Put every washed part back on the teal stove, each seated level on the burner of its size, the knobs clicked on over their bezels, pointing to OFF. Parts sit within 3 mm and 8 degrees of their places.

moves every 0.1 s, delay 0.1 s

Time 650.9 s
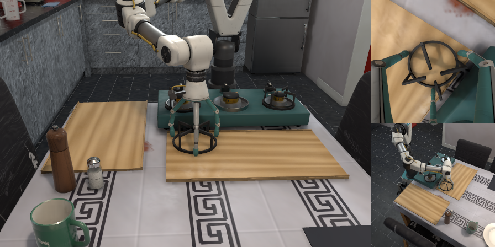C526 R508630493500600500499500600146t500422699i569540699m431540699e454541563

Rt500506500i494497500m505497500
Rt500501500i494496500m505497500
Ri499499501m506497501
Rt500507501i492494502m508495502
Rt500518501i480489502m518490502
Rt500526501i469482501m528483501
R501495501t500526501i468481501m531482501
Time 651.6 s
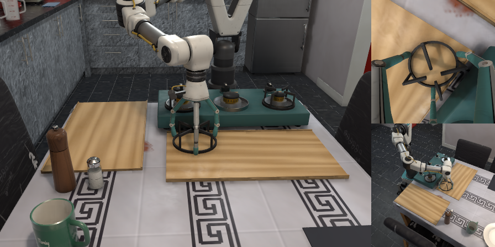C526 R508630493500600500499500600136t500427699i565538699m435538699e454541563

R501486501t500524501i468480501m531481501
R505472503
R510457507
R520449514
R530446522
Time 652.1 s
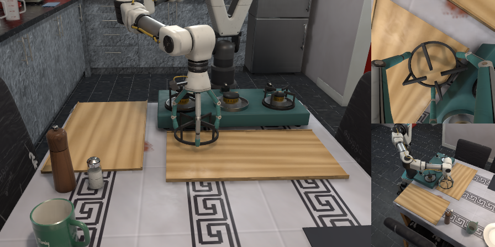C526 R510621494500600500499500600135t500428699i564538699m436538699e453539563

R539450532
R544457541i470479501e505485495
R546466548501499500500
R544474554
R541484560
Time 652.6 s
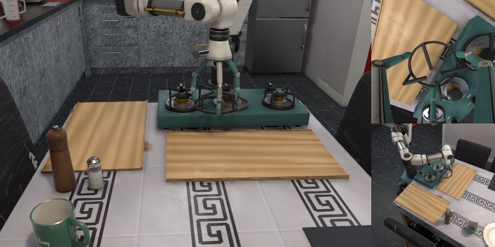C526 R527603509500600499498501600135t500427699i564538699m436538699e454532561

R536492564
R530502563501499500500
R523512558
R516519546
R509522531
